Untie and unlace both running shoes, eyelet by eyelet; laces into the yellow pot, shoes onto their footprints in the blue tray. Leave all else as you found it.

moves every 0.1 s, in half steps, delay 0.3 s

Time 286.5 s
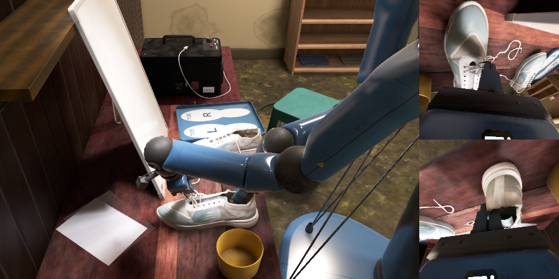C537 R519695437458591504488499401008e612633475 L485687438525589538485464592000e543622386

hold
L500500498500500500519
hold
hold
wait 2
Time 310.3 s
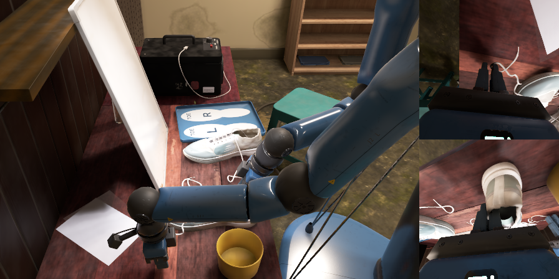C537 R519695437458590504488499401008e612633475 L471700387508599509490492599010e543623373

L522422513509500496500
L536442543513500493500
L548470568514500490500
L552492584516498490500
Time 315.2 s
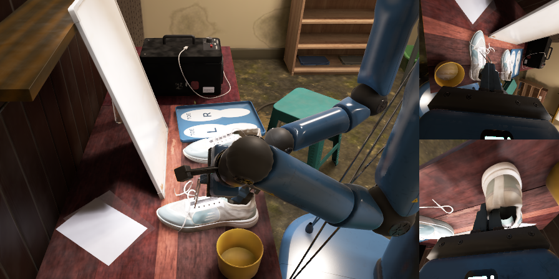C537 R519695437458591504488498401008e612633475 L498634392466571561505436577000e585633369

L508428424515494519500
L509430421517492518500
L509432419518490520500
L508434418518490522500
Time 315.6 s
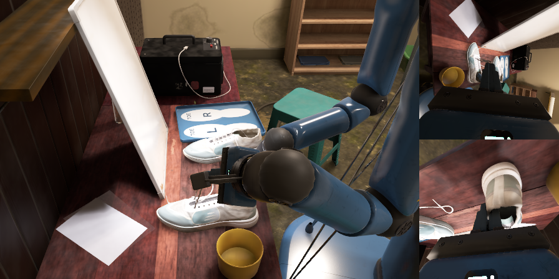C537 R519695437458591504488499401008e612633475 L500616373452556567512428568000e582633368

L509436415518490522500
L509438415517492518500
L509440415517492516500
L510440415516494515500
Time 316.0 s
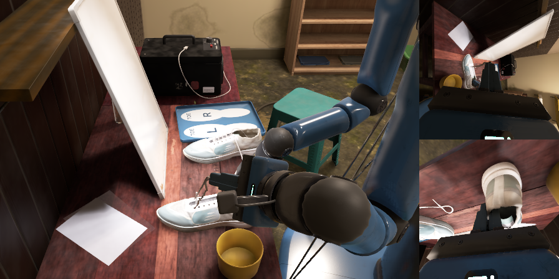C537 R519695437458591504488499401008e612633475 L502603356440539569519422560000e577632361

L509440415516498513500
L509440415515500511500
L511442415513500509500
L510442417513502509500
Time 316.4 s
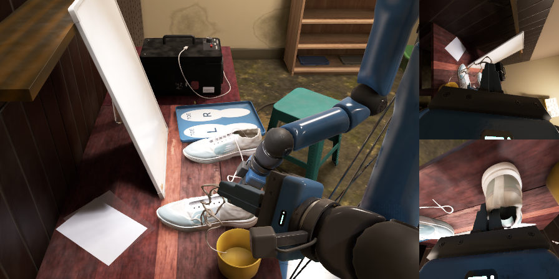C537 R519695437458591504488499401008e612633475 L505588335433522571527418550000e572630347

L509446421512502507500
L507456438508500506500
L504468458505500505500
L501484481
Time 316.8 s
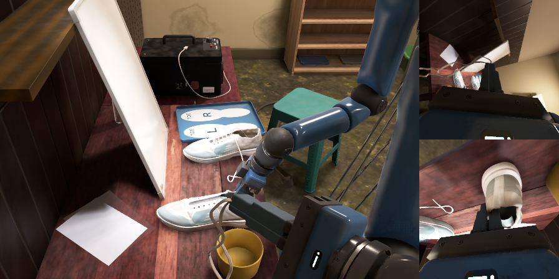C537 R519695437458591504488499401008e612633475 L508575317433511573532415542000e569623331

L501496496
hold
hold
hold
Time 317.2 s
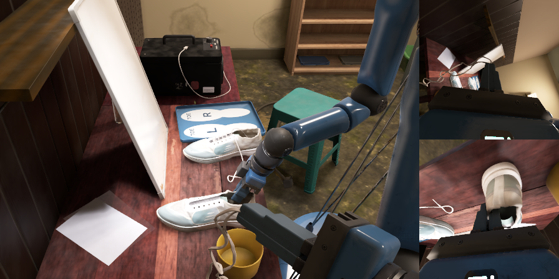C537 R519695437458591504488499401008e612633475 L508572313433509574534415541000e568620325

hold
hold
hold
hold
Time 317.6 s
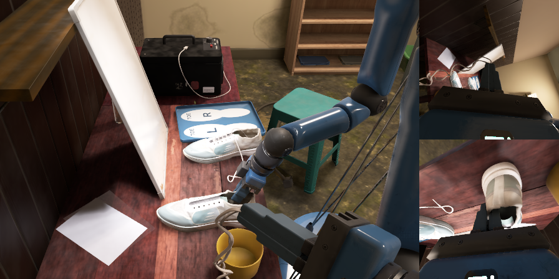C537 R519695437458591504488499401008e612633475 L508572313433509574534415541000e568620326

hold
hold
hold
hold
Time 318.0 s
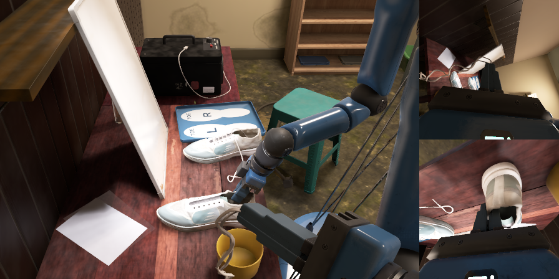C537 R519695437458591504488499401008e612633475 L508572313433509574534415541000e568620326

R501506504500500500521
hold
hold
hold
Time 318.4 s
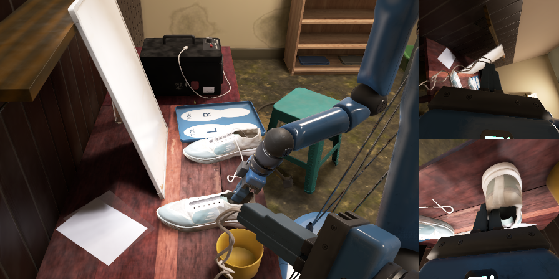C537 R519695437458591504488499401008e612633475 L508572313433509574534415541000e568620326

hold
hold
R502494500
R502476500
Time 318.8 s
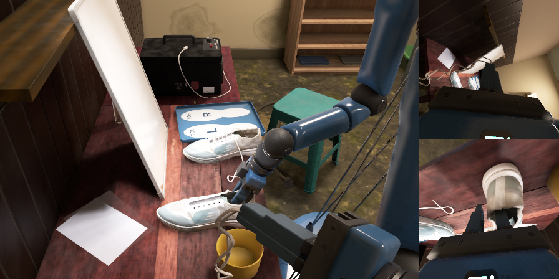C537 R519696437458591504488499401029e612633475 L508572313433509574534415541000e568620326

R500456500
R500434500500498500500
R501426498498494499500
R505440488494482500500
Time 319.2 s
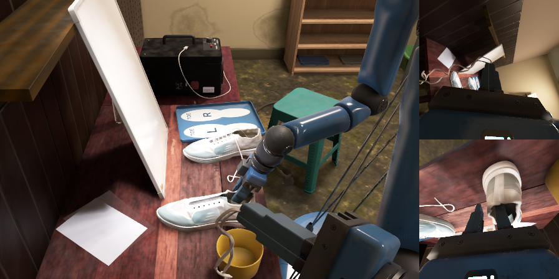C537 R519689437458590504488499401029e613633475 L508572313433509574534415541000e568620326

R508458482492474500500
R509474479491470498500
R509484479491468498500
R509486479489470499500
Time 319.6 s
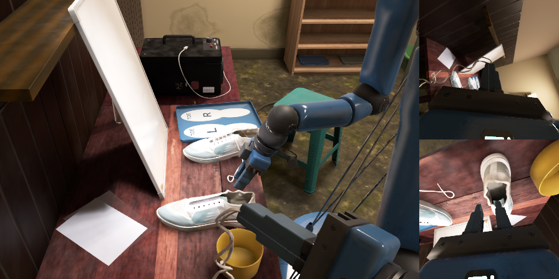C537 R520677434458591493503494400029e614633476 L508572313433509574534415541000e568620326

R509486479489470499500
R509488479491472498500
R508490482491474498500
R505490486494480500500
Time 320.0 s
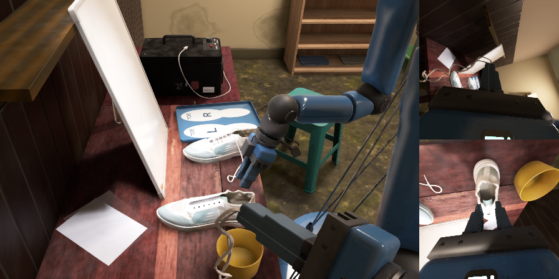C537 R522674430462590479524487404029e616633476 L508572313433509574534415541000e568620326

R504494491496488499500
hold
hold
R500498500500500500500
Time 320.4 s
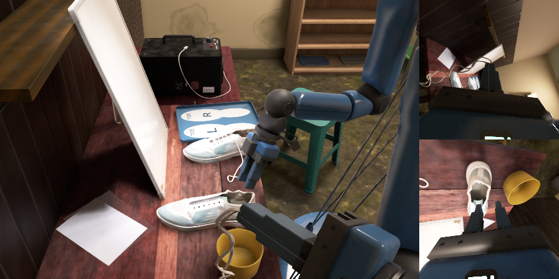C537 R524672427467589469538483409029e615633476 L508572313433509574534415541000e568620326

B500499500
B500492500
R500500502 B501481499
B502470498
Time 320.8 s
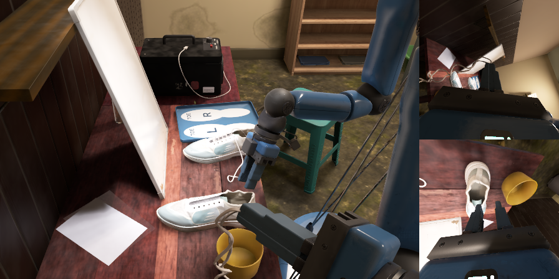C537 R524672427468589469538482409029e615633476 L508572313433509574534415541000e568620326

B503459497
L500496508 B503450496
B504444496
B504440496
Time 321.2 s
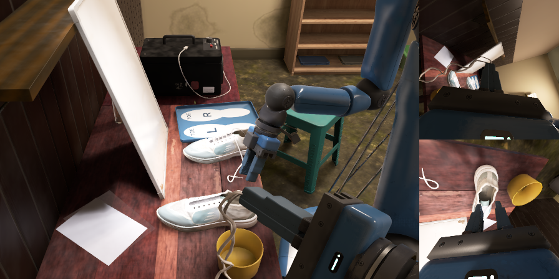C537 R526672443467589469538482409029e618633488 L510573328433509574534415540000e570620338

B504438496
B504437496
B504439496
B503442496
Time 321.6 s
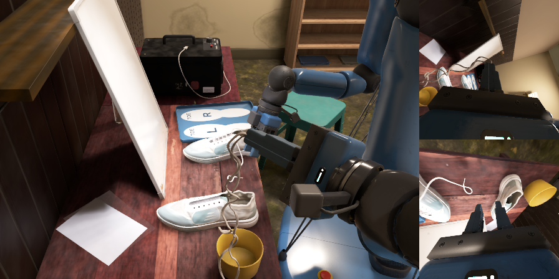C537 R531672467467589469537482409029e624633514 L514572353434509575534415540000e574620365

B503448496
B503455497
B503464498
B502474498
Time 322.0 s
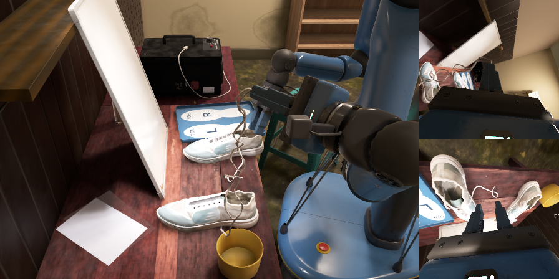C537 R537672494467589469536482408029e630633540 L518572381435509576535415540000e578620391

B501486499
hold
hold
hold
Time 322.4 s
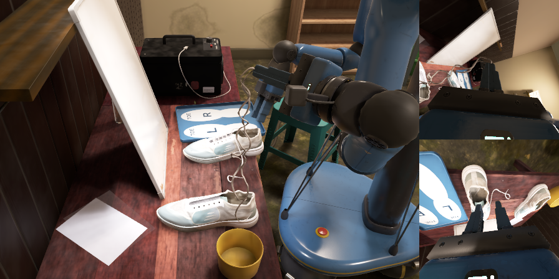C537 R540672507466589469535482408029e633633552 L520572394436509576535415540000e580620404

hold
hold
R501500502
hold
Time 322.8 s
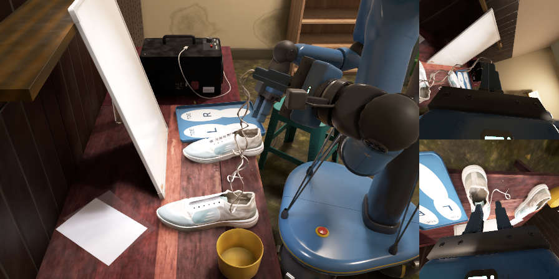C537 R539672506466589470535482408029e633633551 L520573392436509576535415539000e580620403

hold
hold
hold
hold
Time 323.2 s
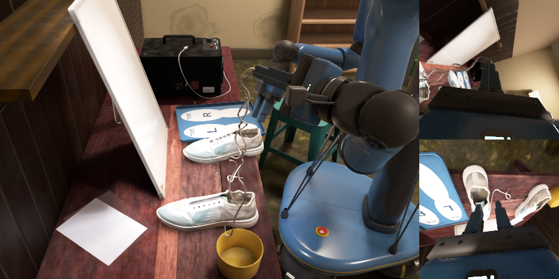C537 R539672506466589470535482408029e633633552 L520572392436509576535415540000e580620403

hold
hold
hold
hold
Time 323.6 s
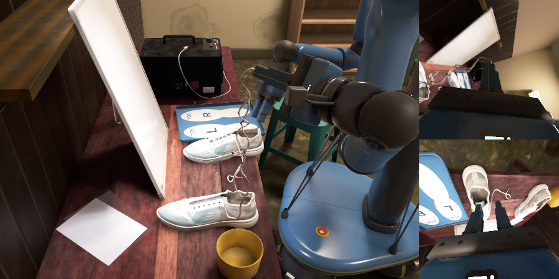C537 R539672506466589470535482408029e633633552 L520572393436509576535415540000e580620403

hold
hold
hold
hold
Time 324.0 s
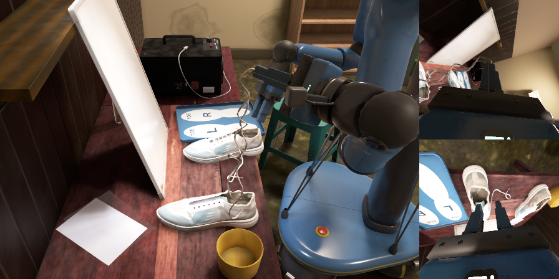C537 R539672506466589470535482408029e633633552 L520572393436509576535415540000e580620403

hold
R502518499 L499510484500496500500
R501540498 L499522467501492498500
R496556493500502500500 L498538463503486495500
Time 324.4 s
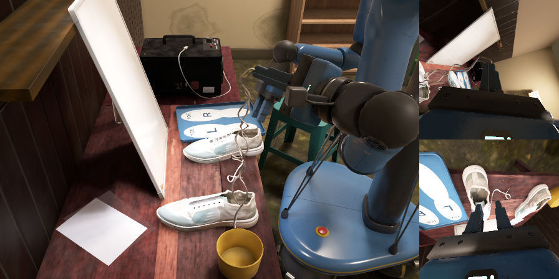C537 R539672506466589470535482408029e633633552 L520572393436509576535415540000e580620403

R488560489 L497552470502482491500
R486552487 L499560482500482487500
R488536489 L499564496500484485500
R494518493 L499566502499484484500
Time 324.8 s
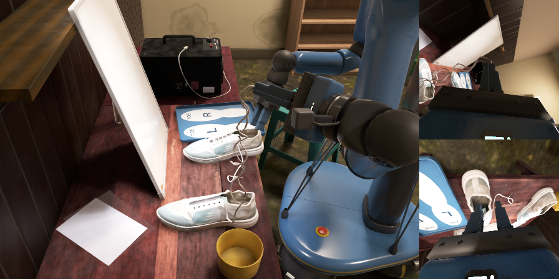C537 R538683505466589470534482408029e632633552 L519581385429510569528413541000e583622405

L501568502497484482500
L502568499497486482500
L500564500499488482500
L500552500499490484500
